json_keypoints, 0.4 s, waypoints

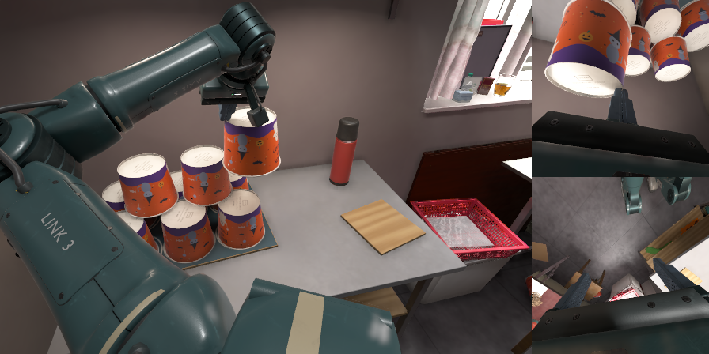R 317 -269 1005, 0 0 -100, 0 100 0, 110. L 506 443 1034, 48 42 -77, -57 81 9, 0. Base. Camera 7 215 1259, 79 23 -57, 28 -96 0
{"right": {"points": [317.4, -269.5, 1125.4, 317.4, -334.3, 1005.3, 317.3, -204.3, 1005.5]}, "left": {"points": [449.0, 392.9, 1126.7, 500.7, 451.3, 1034.9, 512.2, 435.0, 1033.2]}, "base": [0.0, 0.0, 0.000]}

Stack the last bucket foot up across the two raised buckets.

{"right": {"points": [317.4, -269.3, 1125.5, 317.4, -334.2, 1005.4, 317.3, -204.2, 1005.5]}, "left": {"points": [431.3, 502.4, 1139.9, 470.0, 570.2, 1048.1, 486.4, 554.6, 1046.2]}, "base": [-0.1, -0.1, 0.000]}
